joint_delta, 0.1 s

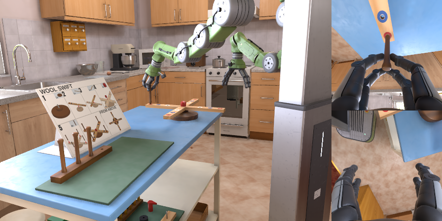R joints 11 -25 83 61 108 163 82, 454 -264 978, 1 3 -100, 97 23 2, 126, tips 18 -74 147, 18 74 147, -18 74 147, -18 -74 147. L joints -9 60 -4 43 143 88 88, 801 125 971, 45 11 -89, -24 97 0, 8, tips 19 12 146, 18 -12 146, -18 -6 146, -18 4 146. Torso joints 743. Base. Camera -626 1009 1209, 80 -56 -22, -58 -81 -3

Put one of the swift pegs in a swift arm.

L500499497497503490505492t500487494i499520491m500517491r500482490 B500500500
